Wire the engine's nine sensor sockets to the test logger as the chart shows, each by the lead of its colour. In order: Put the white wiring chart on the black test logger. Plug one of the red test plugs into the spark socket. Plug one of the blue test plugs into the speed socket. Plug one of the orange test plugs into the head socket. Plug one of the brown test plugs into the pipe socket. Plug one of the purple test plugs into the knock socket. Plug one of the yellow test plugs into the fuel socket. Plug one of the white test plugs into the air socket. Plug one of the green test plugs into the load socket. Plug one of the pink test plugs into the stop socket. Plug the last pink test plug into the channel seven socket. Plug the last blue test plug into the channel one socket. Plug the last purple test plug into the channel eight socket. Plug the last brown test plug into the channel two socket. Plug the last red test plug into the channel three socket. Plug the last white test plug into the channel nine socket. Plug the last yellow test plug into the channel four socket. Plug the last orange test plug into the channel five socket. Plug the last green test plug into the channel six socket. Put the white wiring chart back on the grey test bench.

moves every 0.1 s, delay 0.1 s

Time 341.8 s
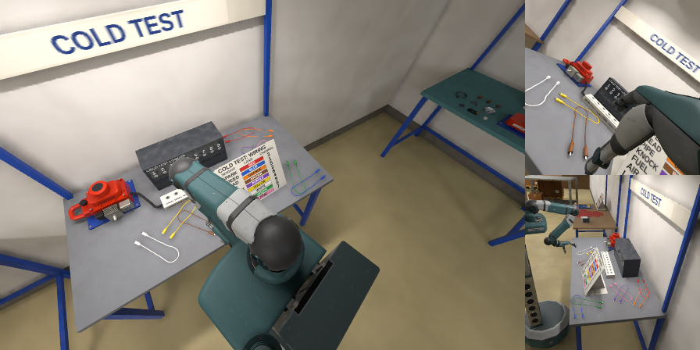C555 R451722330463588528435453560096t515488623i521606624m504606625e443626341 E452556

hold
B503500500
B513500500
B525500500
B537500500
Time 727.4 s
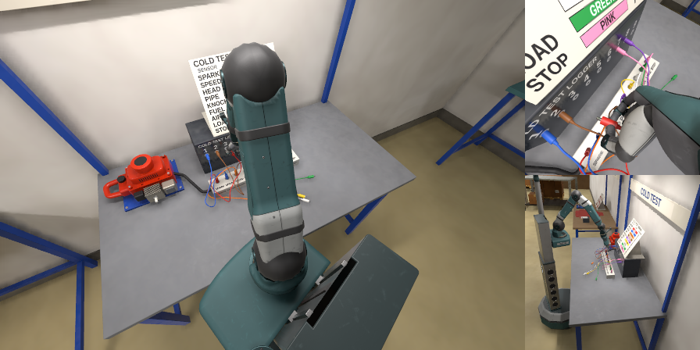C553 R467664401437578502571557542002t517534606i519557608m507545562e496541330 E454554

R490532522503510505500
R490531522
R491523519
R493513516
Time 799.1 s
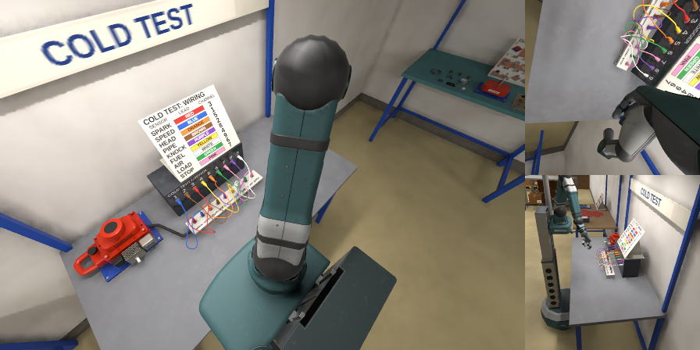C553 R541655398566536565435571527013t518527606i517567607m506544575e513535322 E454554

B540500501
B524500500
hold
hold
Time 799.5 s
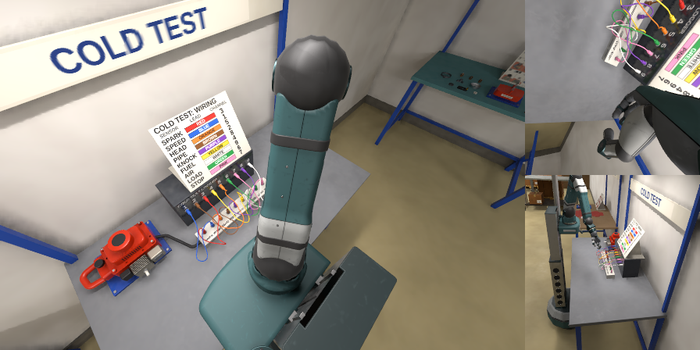C553 R542655397567536565435571527013t518527606i517567607m506544575e517535318 E454554

hold
hold
hold
hold
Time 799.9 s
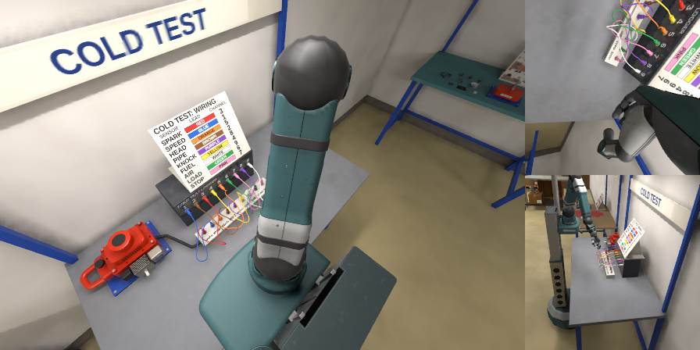C553 R541655398567536565435571527013t518527606i517567607m506544575e516535319 E454554

hold
R500500500
hold
hold
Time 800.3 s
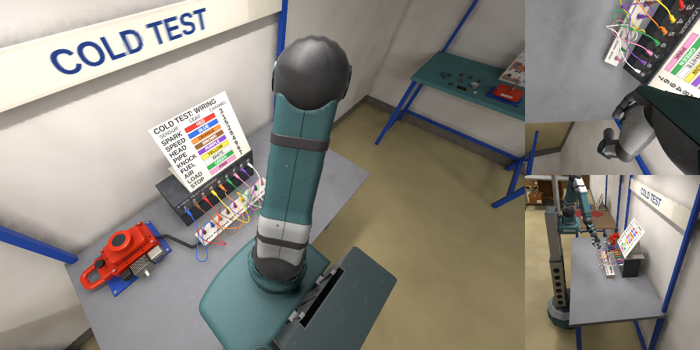C553 R541655398566536565435571527013t518527606i517567607m506544575e516535319 E454554

Rt500499501i500501502
Rt500494508i499508510m500500507
Rt501481517i499521517m499510531
Rt501472517i501529515m498539547
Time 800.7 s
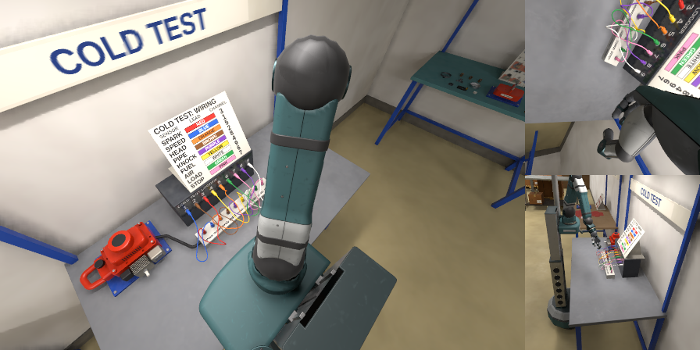C553 R541655398566536565435571527016t518526608i517569611m506544576e516535319 E454554

Rt498468509i504529506m498553541
Rt499479501i503514500m499548520
Rt497490498i503508498m500527503
Rt498495498m500515499
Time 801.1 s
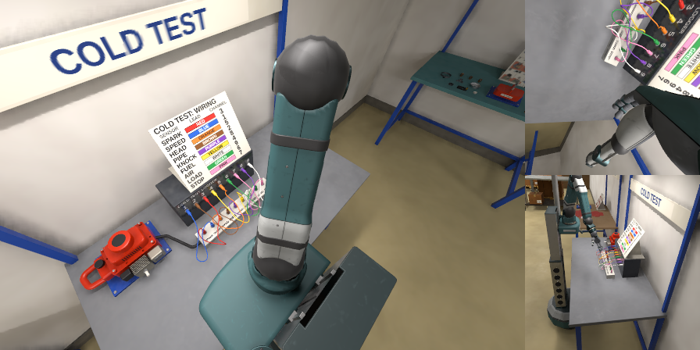C553 R541655398566536565435571527090t517492624i519603625m504592626e516535319 E454554

Rt498497499
hold
hold
hold
R493496498499501503500t500514501i500487501m500491500
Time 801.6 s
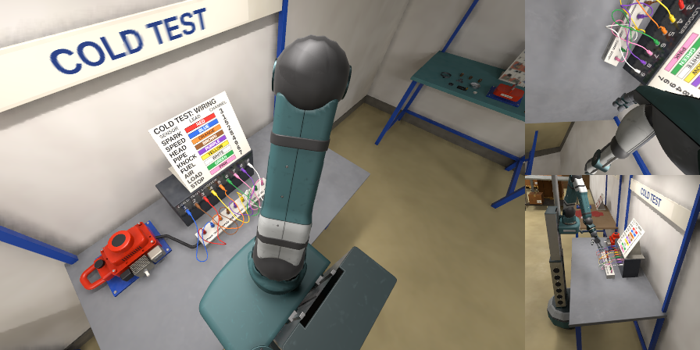C553 R541655398566536565435571527096t515488623i521606624m504606625e516535319 E454554

R484492496498503506500t500518501i500483501m500487500
R474487494497504510500t500516501m500487500
R465484493495506513500t500513500i500487500m500487500
R457480494493508516500t500506500i500494500m500488500
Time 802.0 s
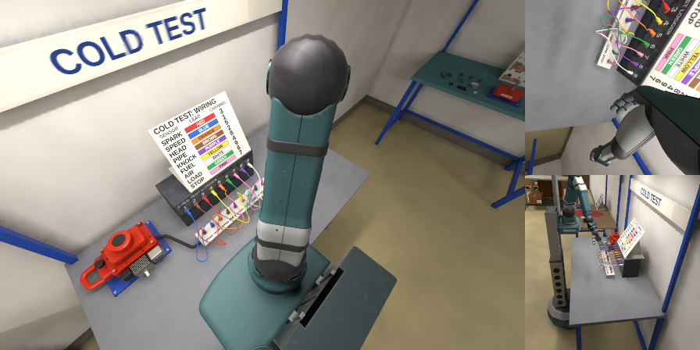C553 R535652396565544562430566527074t515503624i521590625m504595625e513532313 E454554

R451477497491509517500t500505500i500494500m500488500
R447475501490510517500t500505500i500495500m500495500
R445475505489512516500t500500501i500499500m500499500
R443475511488513515500t501508500i500495500m500499500
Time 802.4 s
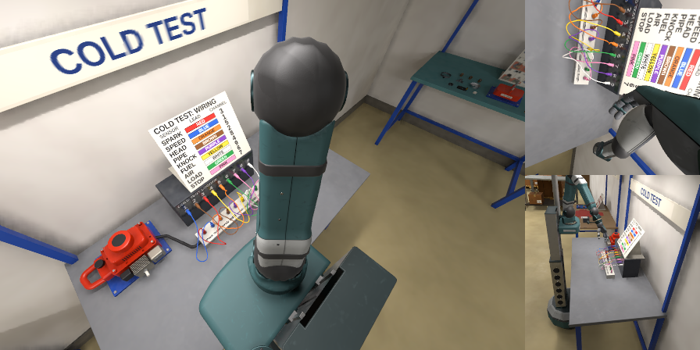C553 R519645394560562550421553530058t515510624i521583625m504582625e509529302 E454554

R443476516488514514500t500502500i500498500m500498500
R442477520488514512500t501509499i500494500m500497500
R442478522488515510500t499500500i501500500m500500501
R442479523489515508500t500498500m500499500
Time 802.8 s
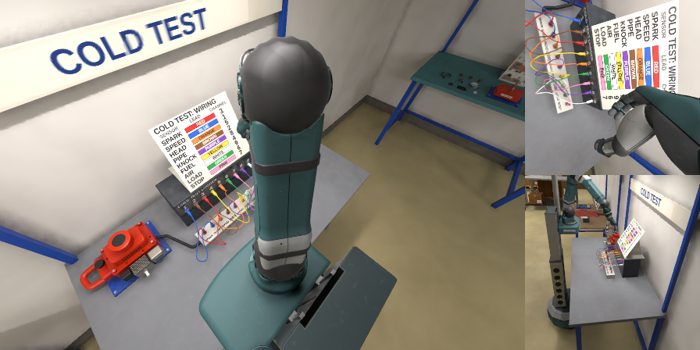C553 R493634399552582523417541539048t515516624i521578625m504580625e505530306 E454554

R441480525489514507500i500502500
R439481526490514505500t500498500
R440483527490514504500
R442484528491513503500
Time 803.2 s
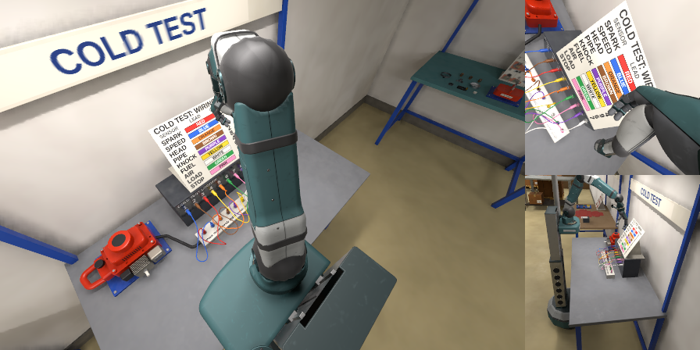C553 R469625409545589498423540549050t515514624i521579625m504579625e497536320 E454554

R443485528492512502500
R446487527494511501500
R449489526494511501500
R458494521495509500500
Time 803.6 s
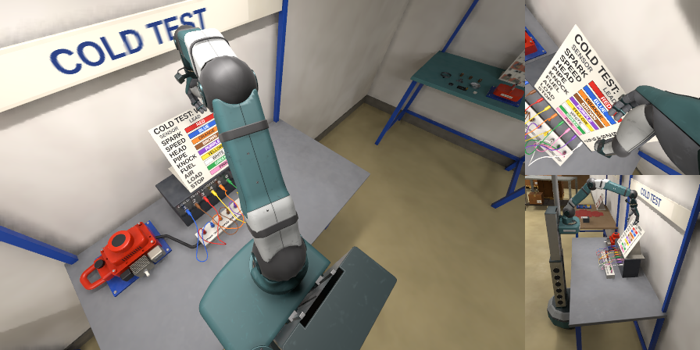C553 R445618420541589479432545557050t515514624i521579625m504579625e484550338 E454554

R469501517497506500500
R475505514498505500500
R483510510
R490516507499501500500
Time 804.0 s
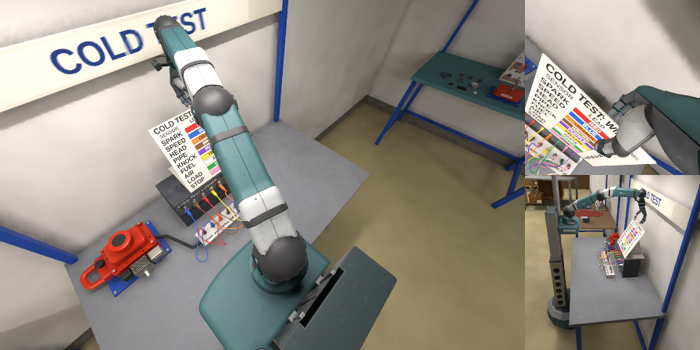C553 R429617427538587469438549562050t515514624i521579625m504579625e473573351 E454554

R496512504
R499506502
hold
hold
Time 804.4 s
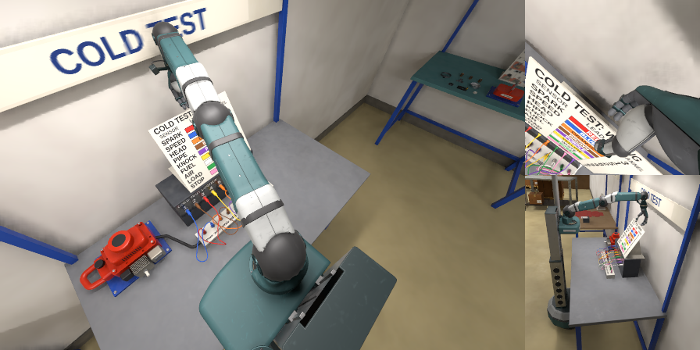C553 R427622429538587468439549562050t515514624i521579625m504579625e470583355 E454554

hold
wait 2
R500499500
hold
hold
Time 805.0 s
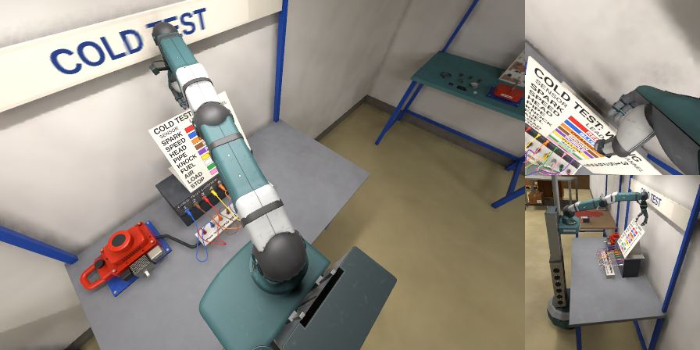C553 R426622429538587468439549562050t515514624i521579625m504579625e470583355 E454554

R502508499499500499500
R504517497497500498500
R505522496496501498500
R505523496495501498500
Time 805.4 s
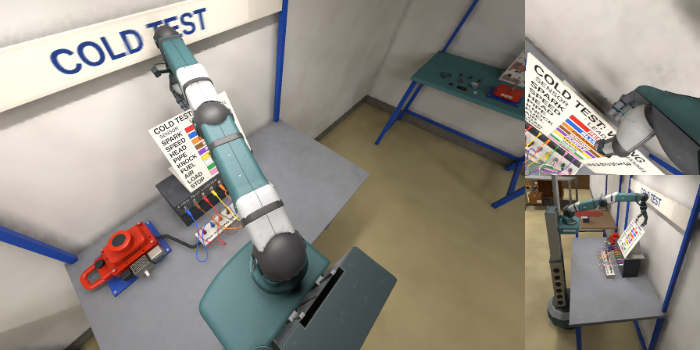C553 R427625429539586466439551561050t515514624i521579625m504579625e470582355 E454554

R505522496496500498500
R504519497496500498500
R503510498
hold
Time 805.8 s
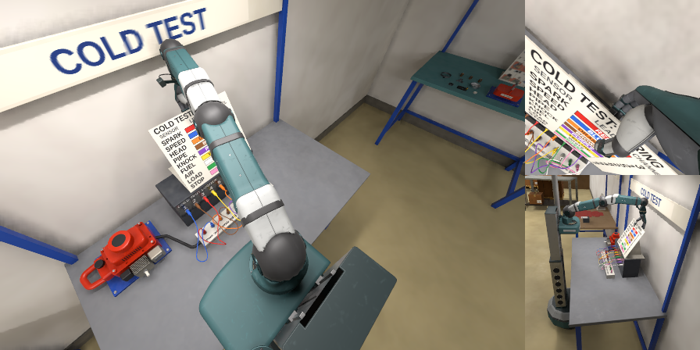C553 R429635427541582461442557558050t515514624i521579625m504579625e470583356 E454554

hold
hold
Rt500505500i500495500m500495500
hold
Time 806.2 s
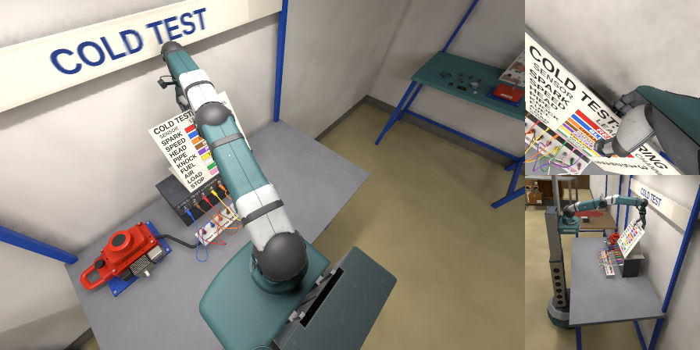C553 R430635427542582460442558558050t515514624i521579625m504579625e470584356 E454554

Rt500505500m500495500
Rt500504500i500496500m500495500
Rt500504500i500496500m500495500
Rt500504500i500496500m500495500
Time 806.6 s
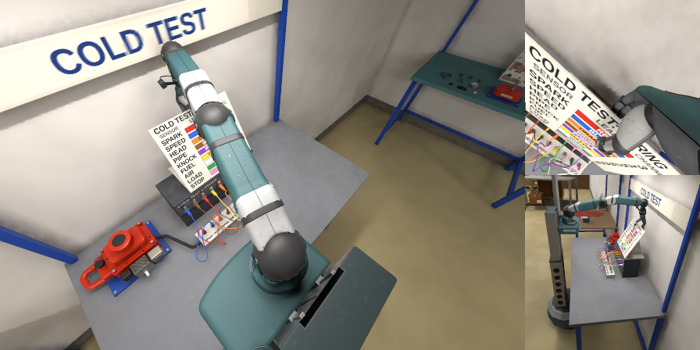C553 R430635427542582460442558558039t515520624i521574625m504573625e470584356 E454554

Rt500504500i500496500m500495500
Rt500504500i500496500m500495500
Rt500504500i500496500m500495500
Rt500504500i500496500m500495500
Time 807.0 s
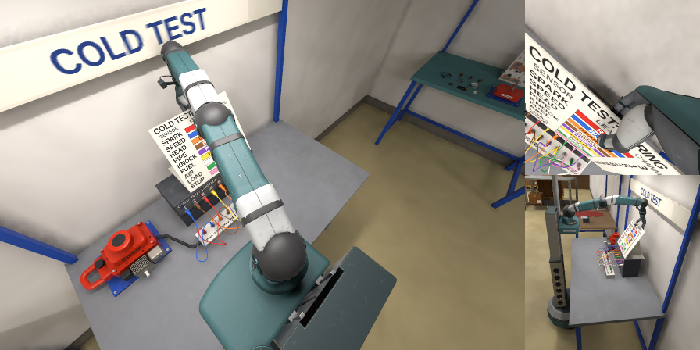C553 R430635427542582460442558558029t515524624i521568625m504567625e470584356 E454554

Rt500504500i500496500m500495500
Rt500505500i500496500m500495500
Rt500505500i500496500m500495500
Rt500505500i500496500m500495500
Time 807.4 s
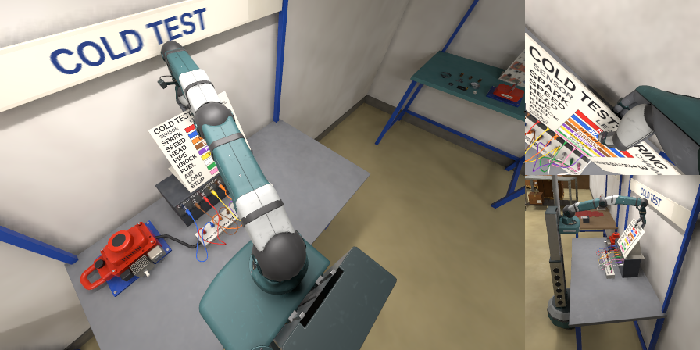C553 R430635427542582460442558558019t516529624i521564625m504561625e470584356 E454554

Rt500505500i500495500m500495500
Rt499505500i500495500m500495500
Rt499505500i500495500m500495500
Rt500505500i500495500m500495500
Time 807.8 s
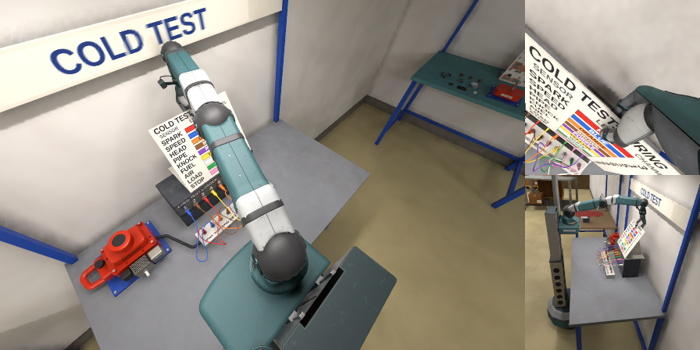C553 R430635427542582460442558558008t516534625i521559625m504556625e470584356 E454554

Rt500500499i500495500m500497500
Rt500502500m500499500
Rt501513495i500494497m500496497
Rt503525491i499488494m501493496
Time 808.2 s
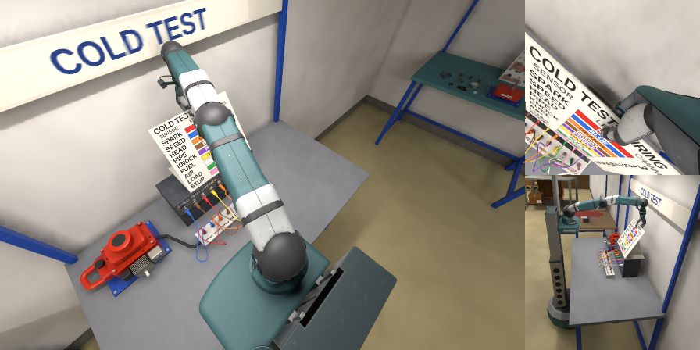C553 R430635427542582460442558558002t515536625i521553626m504552626e470584356 E454554

Rt504532485i499484491m501490494
hold
Ri499483491m500489494
Rt504529486
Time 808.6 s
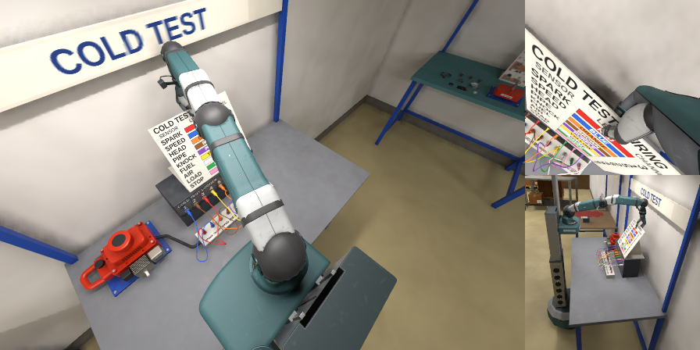C553 R430635427542582460442558558000t515539624i519551624m505552625e470583356 E454554

hold
hold
Ri497485492
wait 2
R500498500
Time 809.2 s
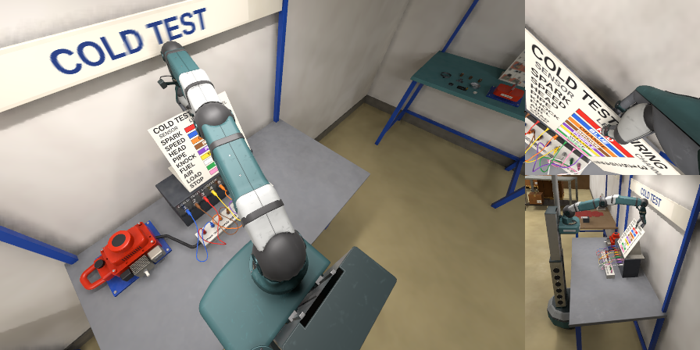C553 R430635427542582460442558558000t515539624i522551624m502551625e470583356 E454554

R500497500
R500494500
R500492499
R500490499
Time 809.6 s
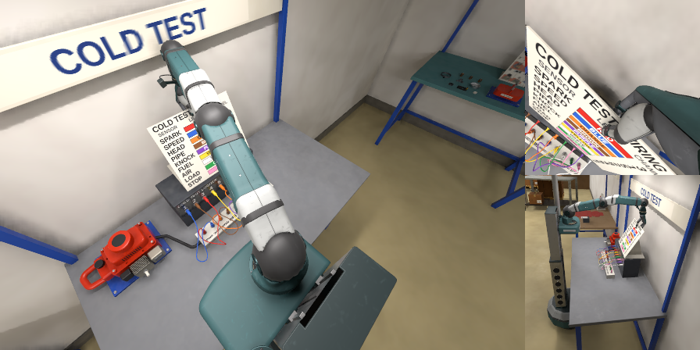C553 R430634427542582460442558558000t515539624i521551624m502551625e470584356 E454554

R500488500
R500487500
R501487500e498523505
R501491498e498516504
